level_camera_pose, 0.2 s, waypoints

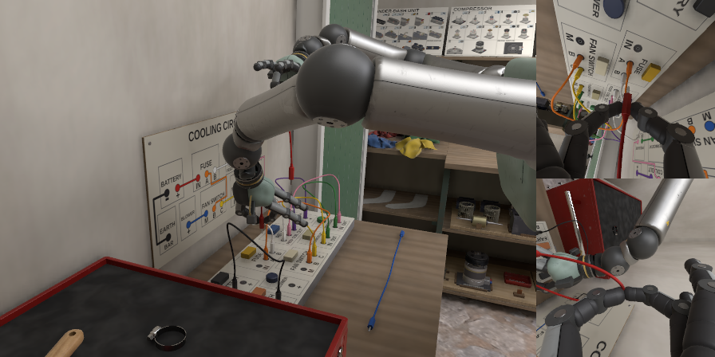R 15 107 928, -37 41 -83, -17 -91 -38, 0, tips 0 -10 128, 23 78 145, 0 5 131, -23 78 145. L -13 389 940, 16 84 52, -98 9 15, 5, tips 0 13 144, 23 -101 130, 0 -9 146, -23 -101 131. Base. Camera 544, 0 29 96, 100 -1 0
R504527482463541417483409462000t500500500i500500500m500500500r500500500 L497597485516584552402509515005t500500500i500500500m500500500r500500500 B500500500

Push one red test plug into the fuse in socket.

R503533481464541417483409462000t500506496i500501500m500488492 L496602484509584553400509503000t500476487i500506505m500535477r500506505
